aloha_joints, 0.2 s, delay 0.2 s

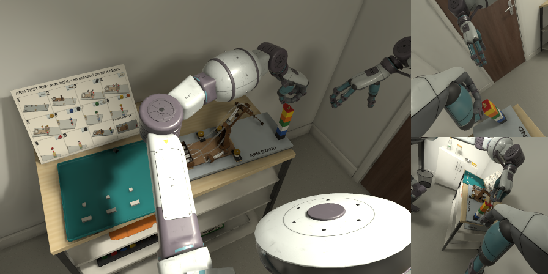R joints -23 127 52 65 149 -82 -83, 805 -449 222, 0 1 -100, 9 100 1, 119, tips 21 -14 152, 30 130 154, 6 130 155. L joints 141 13 -97 73 115 -54 -17, 829 -202 221, 2 -3 -100, -30 95 -3, 0, tips 24 -48 133, 28 -65 135, 9 -55 85. Torso joints 293. Base. Camera -36 240 1015, 66 -9 -75, -10 -99 4
[2.456, 0.221, -1.687, 1.266, 2.007, -0.940, -0.293, 0.00, 0.024, -0.048, 0.133, 0.028, -0.065, 0.135, 0.009, -0.055, 0.085, -0.395, 2.218, 0.914, 1.132, 2.593, -1.433, -1.446, 1.00, 0.021, -0.014, 0.152, 0.030, 0.130, 0.154, 0.006, 0.130, 0.155, 0.293, 0.000, 0.000, 0.000]

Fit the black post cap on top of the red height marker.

[2.468, 0.351, -1.695, 1.391, 2.022, -0.940, -0.300, 0.10, 0.024, -0.034, 0.134, 0.026, -0.082, 0.135, 0.009, -0.055, 0.088, -0.393, 2.218, 0.915, 1.133, 2.593, -1.434, -1.444, 1.00, 0.021, -0.014, 0.152, 0.030, 0.130, 0.154, 0.006, 0.130, 0.155, 0.292, 0.000, 0.000, 0.000]
